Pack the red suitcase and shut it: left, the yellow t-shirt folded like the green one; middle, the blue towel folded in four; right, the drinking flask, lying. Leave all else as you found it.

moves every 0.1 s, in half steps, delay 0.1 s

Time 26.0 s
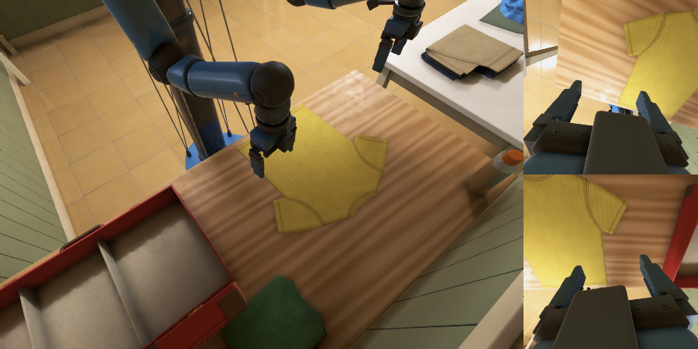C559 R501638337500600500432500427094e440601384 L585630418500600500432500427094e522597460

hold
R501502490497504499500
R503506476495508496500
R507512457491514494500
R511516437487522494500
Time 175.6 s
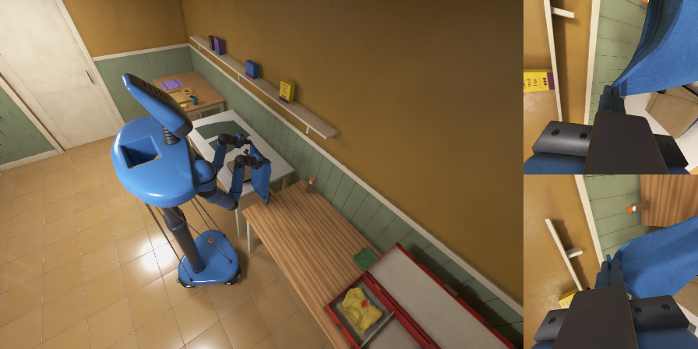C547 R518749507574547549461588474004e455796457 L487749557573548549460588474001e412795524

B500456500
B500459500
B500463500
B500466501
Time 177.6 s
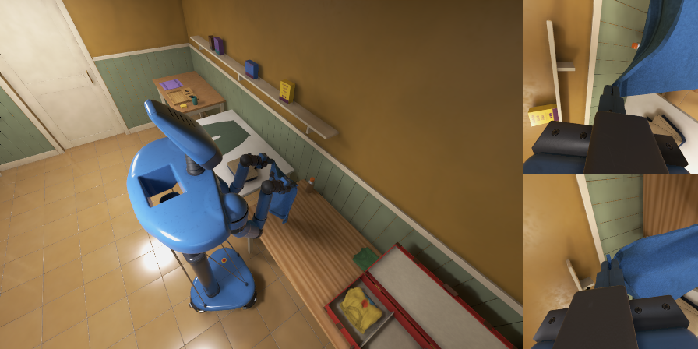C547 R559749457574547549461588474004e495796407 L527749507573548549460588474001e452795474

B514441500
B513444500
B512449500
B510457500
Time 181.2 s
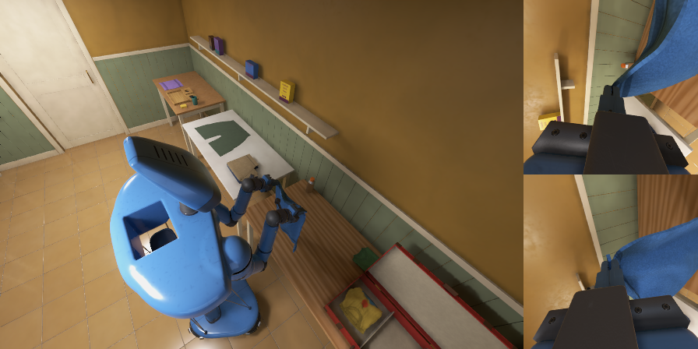C547 R563748413574546549462589474004e504796361 L532748463573547549461588474001e461795428

hold
hold
hold
hold
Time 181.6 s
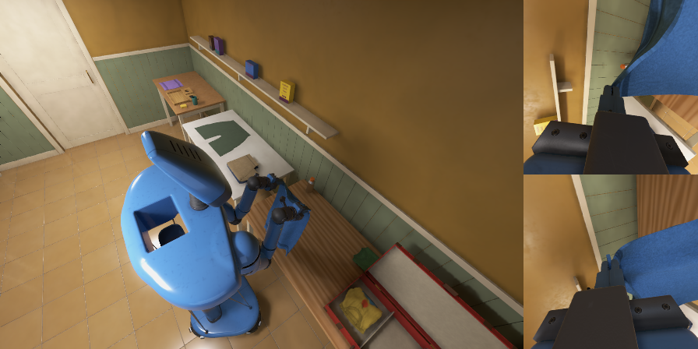C547 R568750416574547548461588474004e505796362 L536750466573548549460588473001e462795429

hold
hold
hold
B500500500
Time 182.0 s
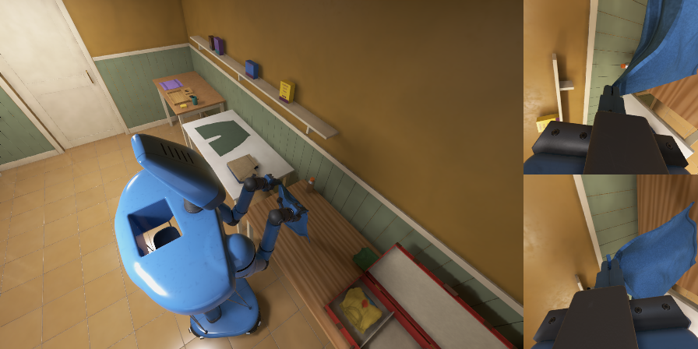C547 R565749414574547549461588474004e505796362 L534749465573548549460588474001e461795429

hold
hold
hold
hold
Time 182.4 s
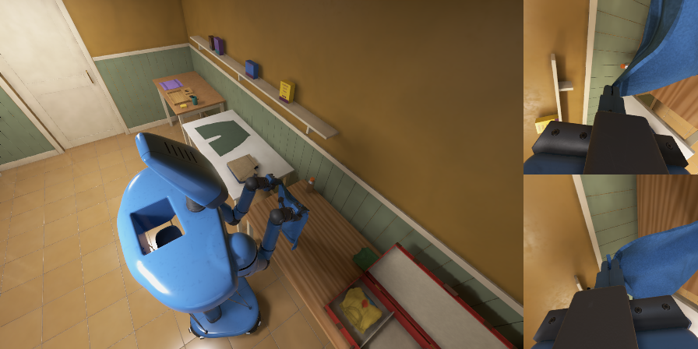C547 R566749415574547549461588474004e505796362 L534749465573548549460588474001e461795429

hold
hold
hold
hold
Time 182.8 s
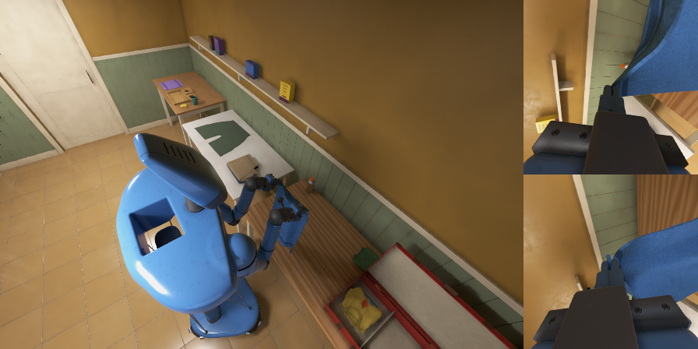C547 R566749415574547549461588474004e505796362 L534749465573548549460588474001e461795428

hold
hold
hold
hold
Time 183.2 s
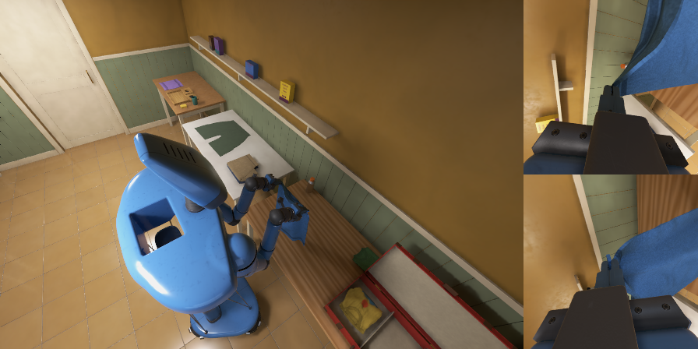C547 R565749414574547549461588474004e505796362 L534749464573547549460588474001e461795429

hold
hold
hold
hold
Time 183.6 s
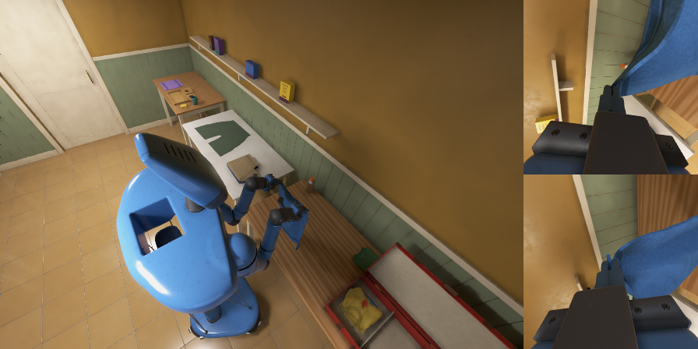C547 R566749415574547549461588474004e504796362 L534749465573548549460588474001e461795429

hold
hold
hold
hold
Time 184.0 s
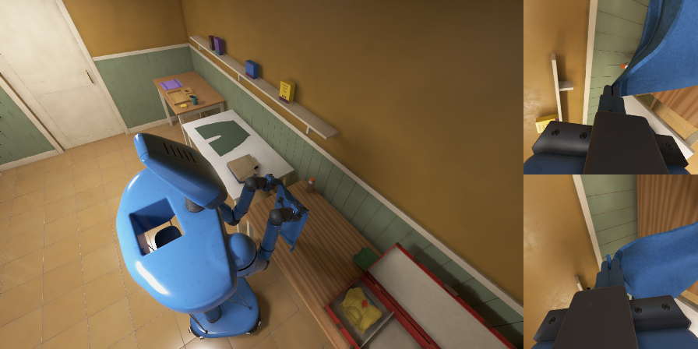C547 R565749414574547549461588474004e505796362 L534749465573548549460588474001e461795429

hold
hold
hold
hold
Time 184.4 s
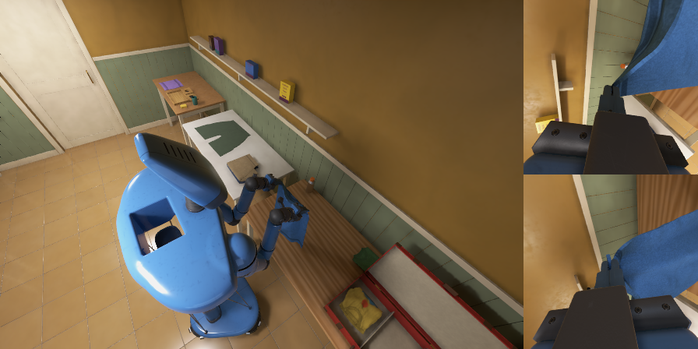C547 R565749415574547549461588474004e505796362 L534749465573548549460588474001e461795429

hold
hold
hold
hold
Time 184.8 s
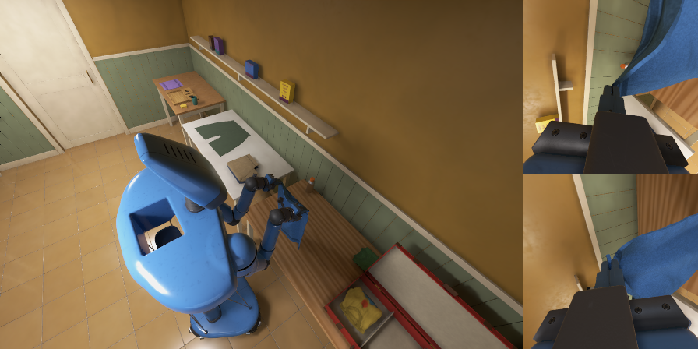C547 R565749414574547549461588474004e505796362 L534749465573548549460588474001e461795429

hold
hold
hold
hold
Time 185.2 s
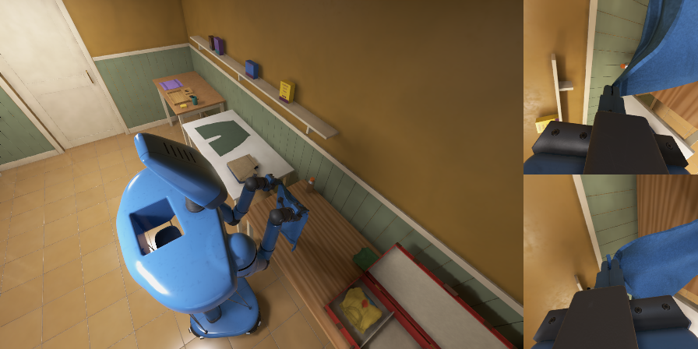C547 R565749414574547549461588474004e505796362 L534749465573548549460588474001e461795429

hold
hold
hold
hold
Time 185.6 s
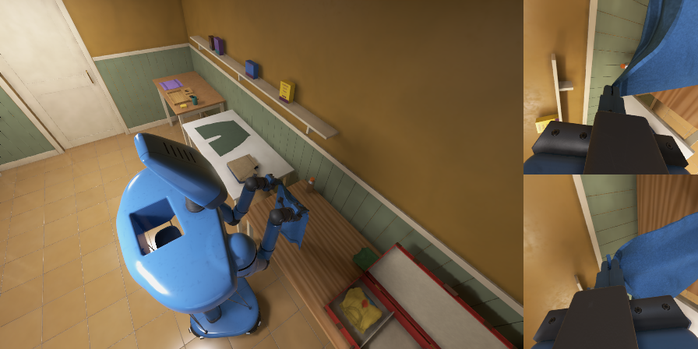C547 R565749414574547549461588474004e505796362 L534749465573548549460588474001e461795429

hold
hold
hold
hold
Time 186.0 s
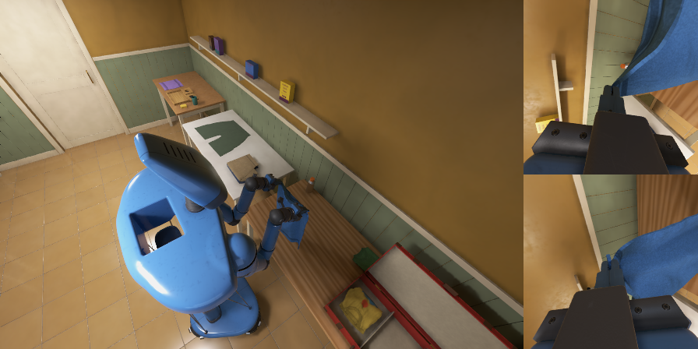C547 R565749414574547549461588474004e505796362 L534749465573548549460588474001e461795429

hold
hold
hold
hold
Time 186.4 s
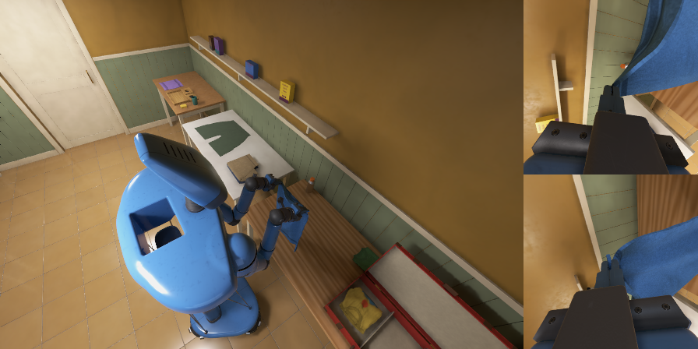C547 R565749414574547549461588474004e505796362 L534749465573548549460588474001e461795429

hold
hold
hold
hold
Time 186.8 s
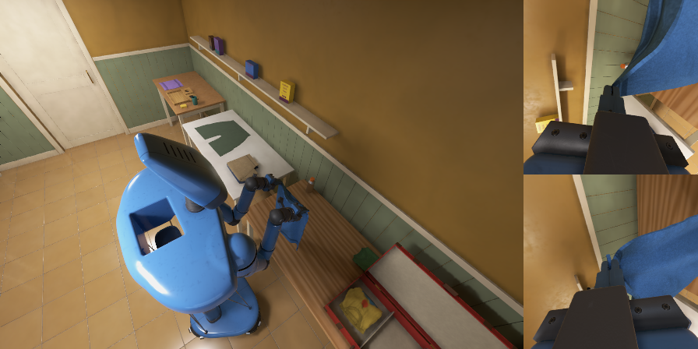C547 R565749414574547549461588474004e505796362 L534749465573548549460588474001e461795429

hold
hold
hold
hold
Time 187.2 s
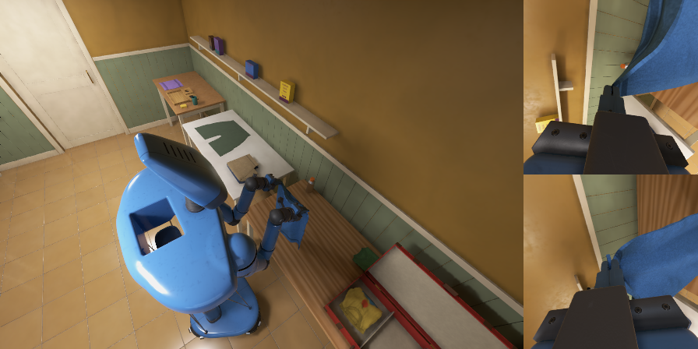C547 R565749414574547549461588474004e505796362 L534749465573548549460588474001e461795429

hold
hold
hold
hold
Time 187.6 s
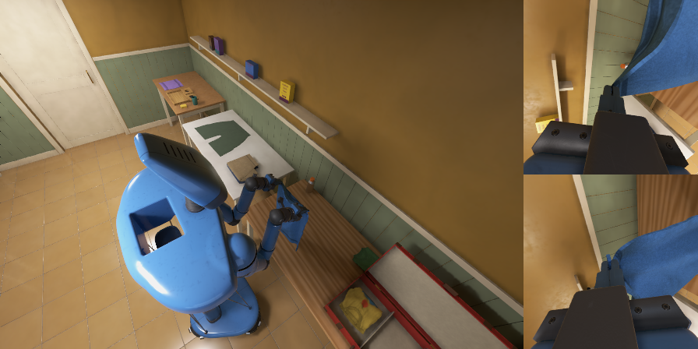C547 R565749414574547549461588474004e505796362 L534749465573548549460588474001e461795429

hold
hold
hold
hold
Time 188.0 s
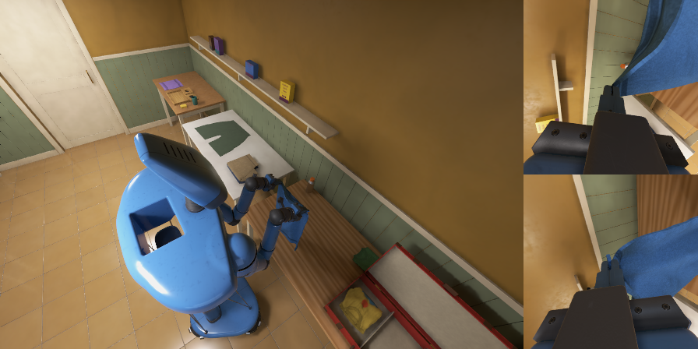C547 R565749414574547549461588474004e505796362 L534749465573548549460588474001e461795429

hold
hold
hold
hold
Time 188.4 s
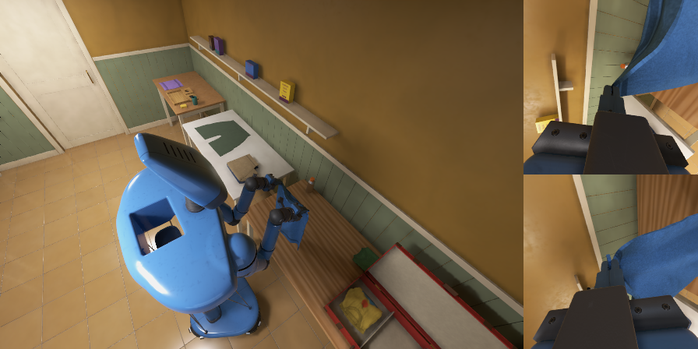C547 R565749414574547549461588474004e505796362 L534749465573548549460588474001e461795429

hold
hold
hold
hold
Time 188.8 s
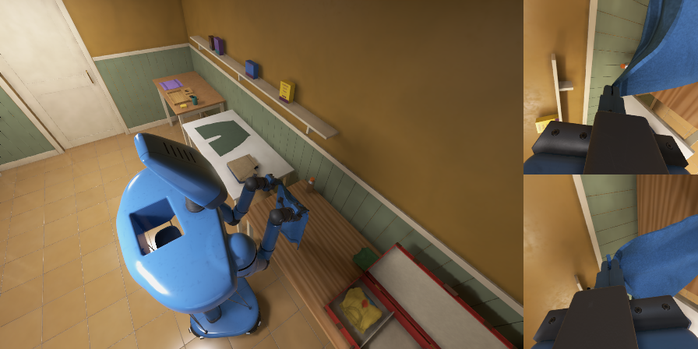C547 R565749414574547549461588474004e505796362 L534749465573548549460588474001e461795429

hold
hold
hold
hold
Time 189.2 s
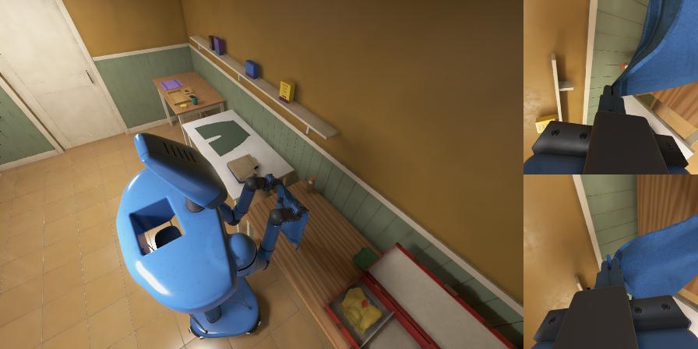C547 R565749414574547549461588474004e505796362 L534749465573548549460588474001e461795429

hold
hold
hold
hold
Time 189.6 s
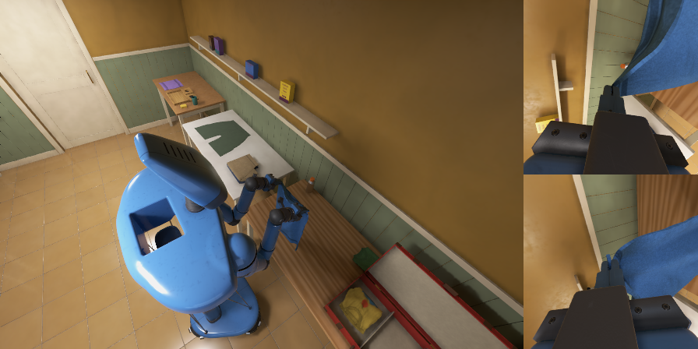C547 R565749414574547549461588474004e505796362 L534749465573548549460588474001e461795429

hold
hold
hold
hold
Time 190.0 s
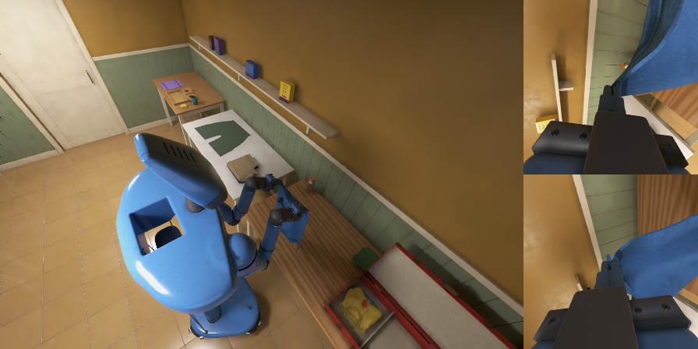C547 R565749414574547549461588474004e505796362 L534749465573548549460588474001e461795429

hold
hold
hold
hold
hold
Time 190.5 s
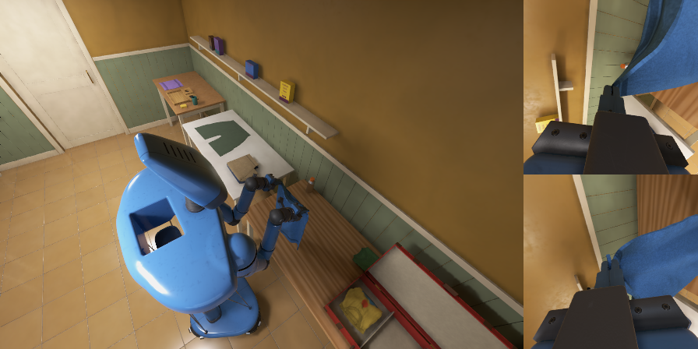C547 R565749414574547549461588474004e505796362 L534749465573548549460588474001e461795429

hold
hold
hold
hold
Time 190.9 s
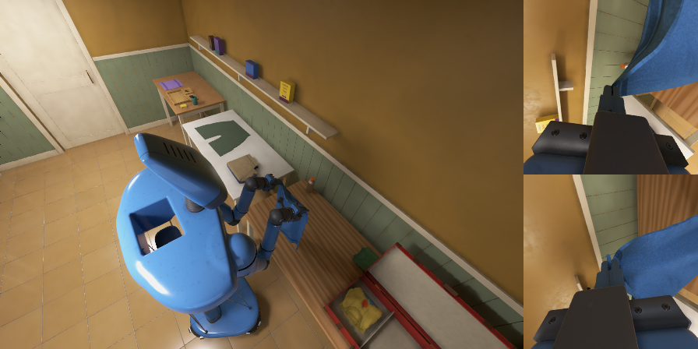C547 R565749414574547549461588474004e505796362 L534749465573548549460588474001e461795429

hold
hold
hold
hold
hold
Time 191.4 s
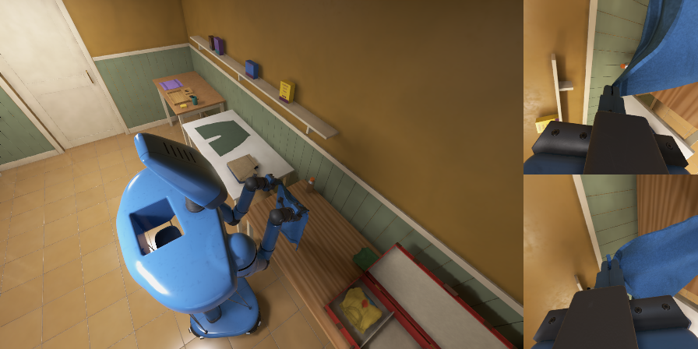C547 R565749414574547549461588474004e505796362 L534749465573548549460588474001e461795429

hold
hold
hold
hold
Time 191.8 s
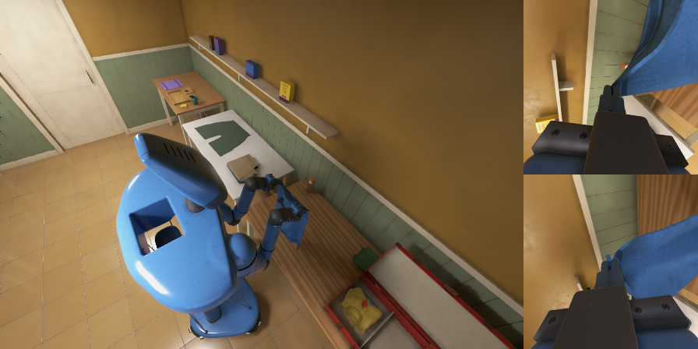C547 R565749414574547549461588474004e505796362 L534749465573548549460588474001e461795429

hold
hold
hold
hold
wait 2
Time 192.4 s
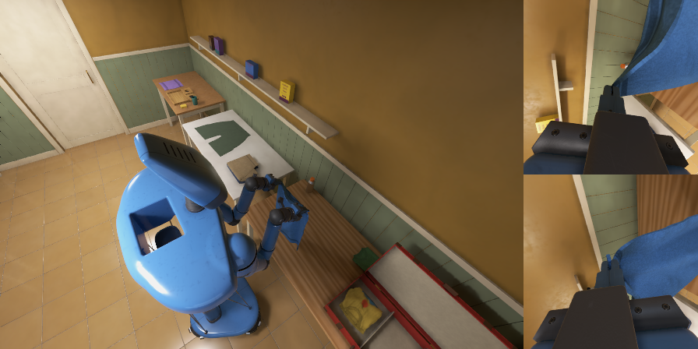C547 R565749414574547549461588474004e505796362 L534749465573548549460588474001e461795429

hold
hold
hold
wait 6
R496504495498500501500 L492504499498500501500
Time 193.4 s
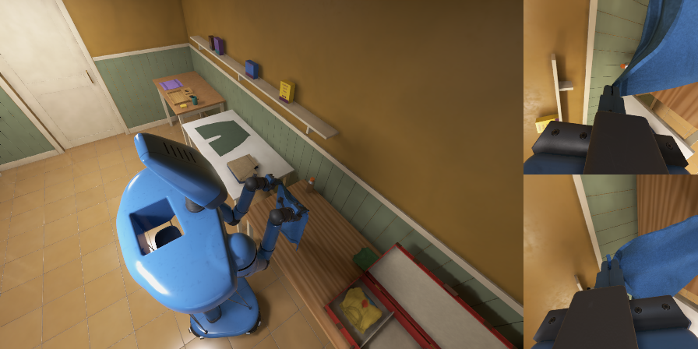C547 R565749414574547549461588474004e505796362 L534749465573548549460588474001e461795429

R494510492498500504500 L484512499498500504500
R493518491498500507500 L479518499495500506500
R489524489496500508500 L476524498493500508500
R489528489495500509500 L478530497495500509500
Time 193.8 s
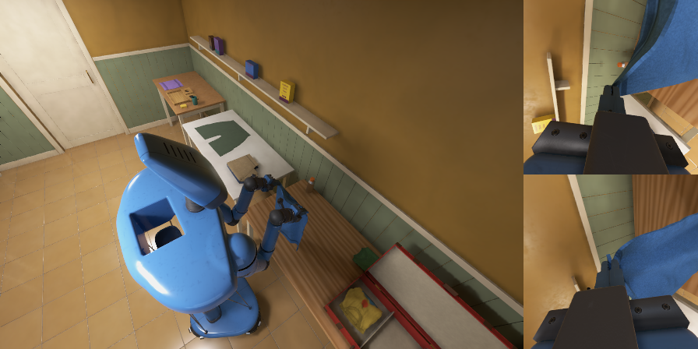C547 R565752413572550548458587473004e504796361 L531751465572551548458586472001e460796429

R488530491493500511500 L481532495495500509500
R488534491493500511500 L484534492493500511500
R488536491493500511500 L487536493493500511500
R491534492491500512500 L491534495493500511500
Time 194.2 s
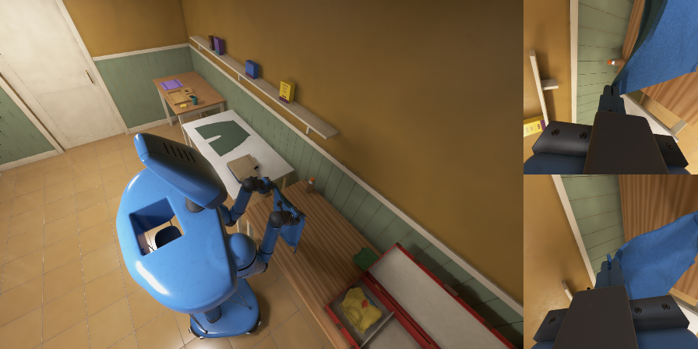C547 R562760411568559545451581468004e502798357 L526760463567559545451581467001e454798428

R494532495491500512500 L495532496493500511500
R501528502496500508500 L501528502496500508500
R509524508496500505500 L511522507496500505500
R517520512498500504500 L520518512498500504500
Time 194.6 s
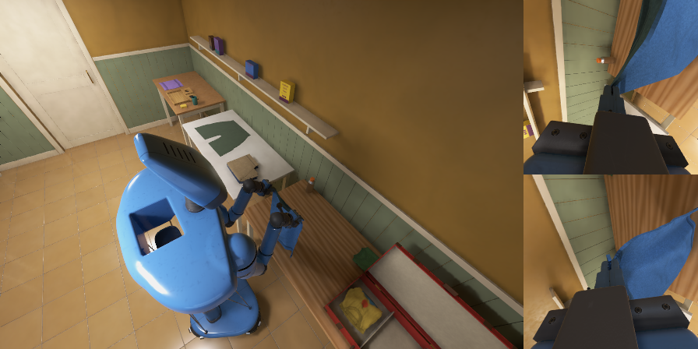C547 R561767410563565542446576464004e501799355 L526767463563565542446576464001e453799428

R525516516498500504500 L525516516498500504500
R530516519498500504500 L528518519
R532516521498500504500 L530516522497500502500
R530516519498500504500 L530516519498500504500
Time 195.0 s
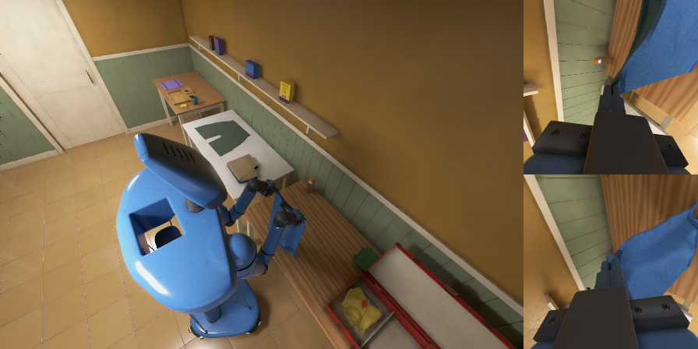C547 R567771414561568541444574463004e504798357 L532771467561567541444574463001e455798430

R528516519498500504500 L529516518498500504500
R524518517 L526518518
R522518516498500501500 L522520516498500501500
R523520513498500501500 L521520514
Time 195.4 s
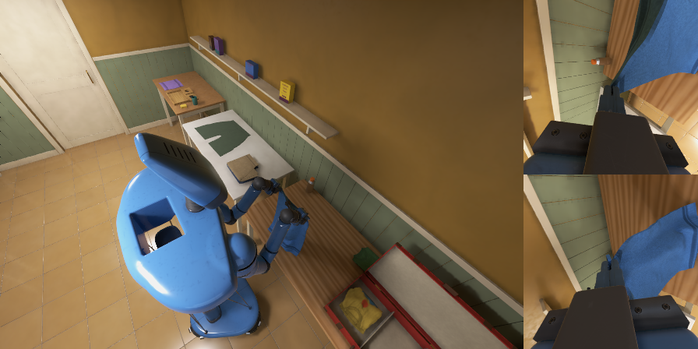C547 R573775419560569540442572462004e506797358 L538775471560570540442572461001e456797431

R521520514498500501500 L521520514498500501500
R521520514 L521520514
R521522514500500503500 L521522514
R521524514 L521524514500500503500
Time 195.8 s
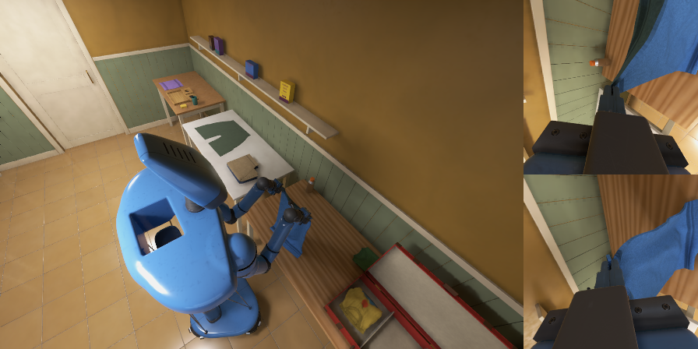C547 R578780422559570539441571461004e507796358 L543780475559570539442571461001e457796432

R521522514498498501500 L519522515
R520522512 L519522515
R520524512498500501500 L520524512
R518524514 L519524511498500501500
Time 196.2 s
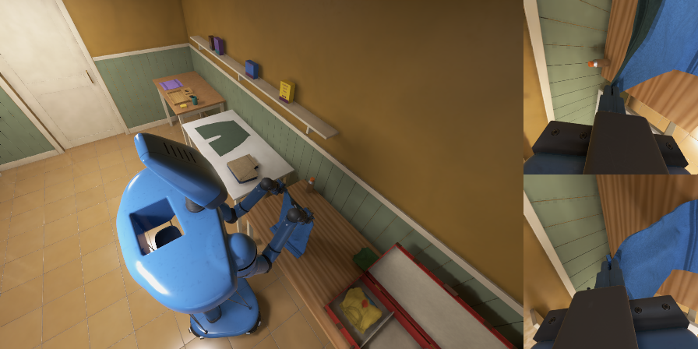C547 R583785425558571539441570460004e508796358 L548785478558571539441570461001e458796433

R518524514500500503500 L518524514
R520524512 L518524514
R520524512498500501500 L520522512498500501500
R518522514498500501500 L521522514
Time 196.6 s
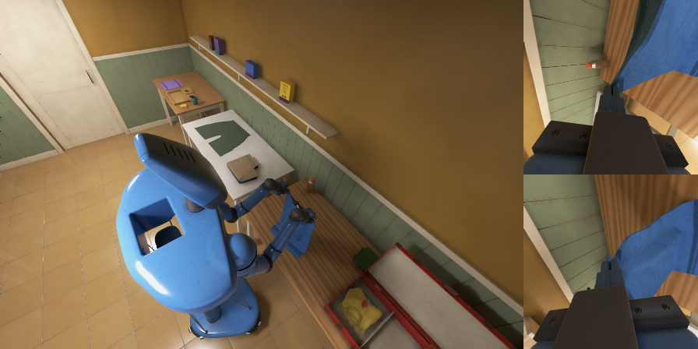C547 R588791428558572539440569460004e509795359 L552791481558572538440569460001e459795434

R518522514 L521524514500500503500
R521522514500500503500 L520524512
R521524514 L520522512
R520524512 L519522515
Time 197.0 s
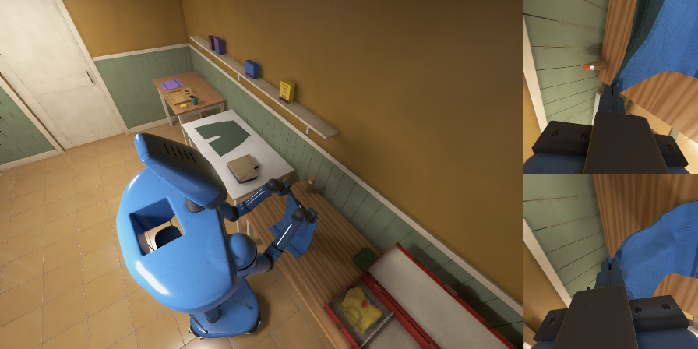C547 R593796431557573538439568460004e511794360 L557796484557573538439568460001e461794435

R520522512 L519522515
R520522512 L520522512
R520522512 L520524512
R520524512498500501500 L520524512498500501500
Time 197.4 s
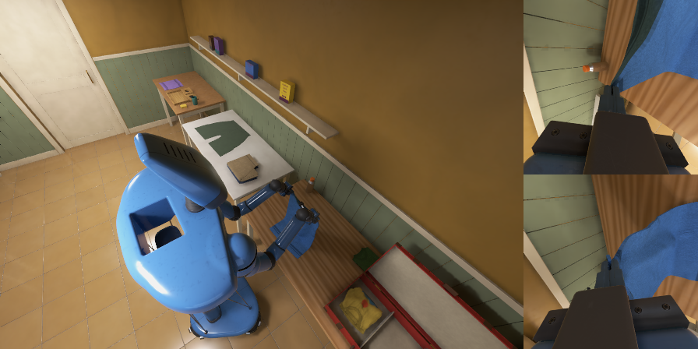C547 R597802434557573538439568460004e513793361 L562802487557573538439568460001e463793436

R520524512 L520522512
R519522515 L520522512
R518522514 L520524512
R520524512 L518524514
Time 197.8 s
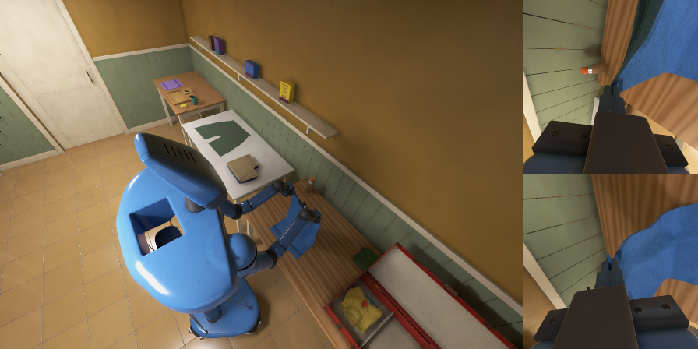C547 R601806437556574538439568459004e515791363 L566806490556574538439567459001e465791438

R520524512 L518522514
R518522514 L520522512
R518522514 L521524514
R520522512498500501500 L521522514
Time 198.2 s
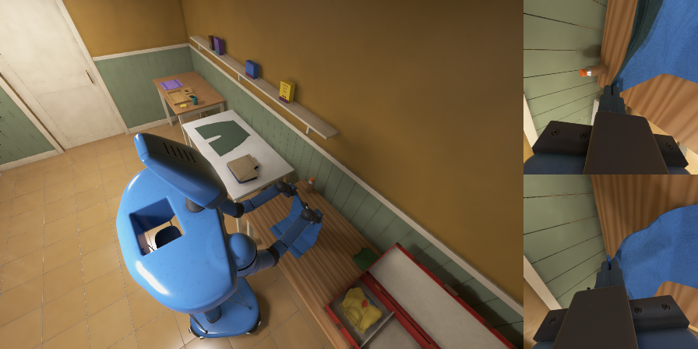C547 R606812440556574538439568459004e517790365 L571812493556574538439568459001e467789439

R520524512 L518522514498500501500
R516520511 L513518510
R511512507 L511512507
hold
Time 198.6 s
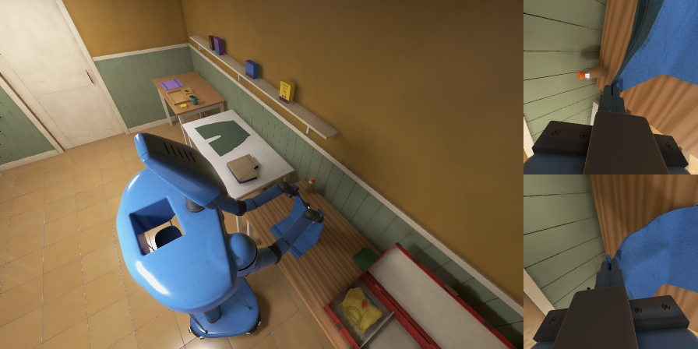C547 R610817443556574537438567459004e520787367 L575817496556574537438567458001e470787441

hold
hold
hold
L500500500
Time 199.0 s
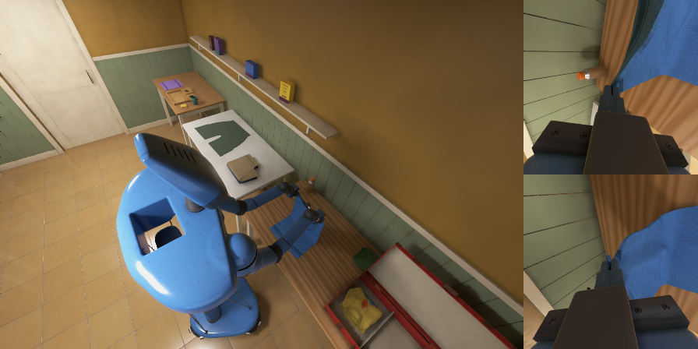C547 R611818444556574537439567459004e521787367 L575818496556574537438567459001e471786442

R500500500
hold
hold
hold
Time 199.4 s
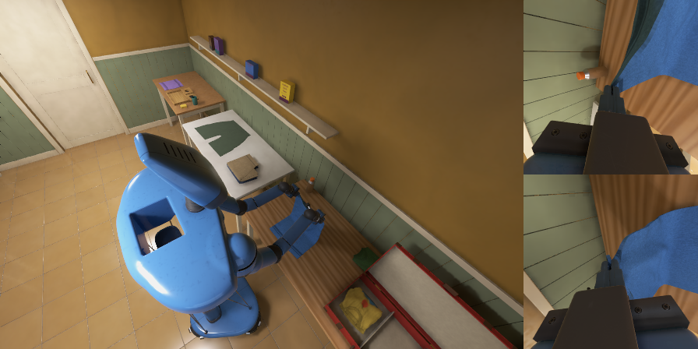C547 R611818444556574537439567459004e521787367 L576818496556574537438567459001e471786442

hold
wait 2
R509508505 L504504502
R519516511500498503500 L508508504501498502500
R525522513 L511512504
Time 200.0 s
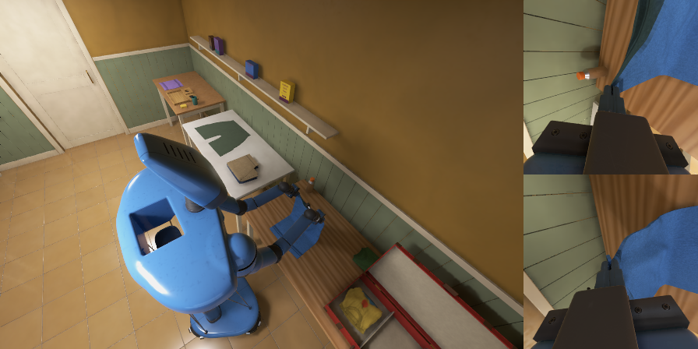C547 R612819444556574537438567459004e523785368 L576819497556574537438567458001e472786442

R528530514500496500500 L511516504500496500500
R527534512500496500500 L507522502
R519532508500496500500 L506522501500498500500
R508530504500496500500 L502522499500496500500
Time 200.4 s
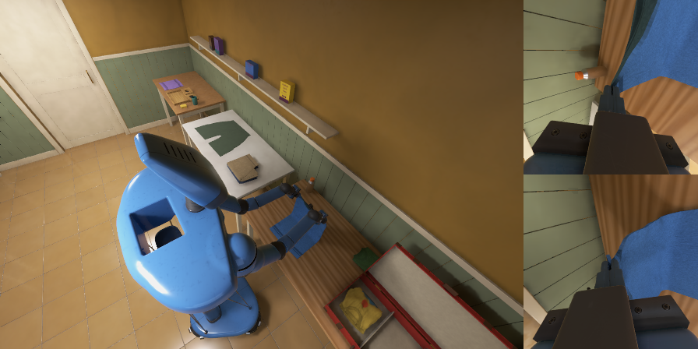C547 R618825447555574538439567457004e527781371 L578822498554574539439567457001e473784442

R503530500501496502500 L498522497502496499500
R496532495500496503500 L489524493500496500500
R490532490498496501500 L482526486500496500500
R483532485500494500500 L474530480500496500500
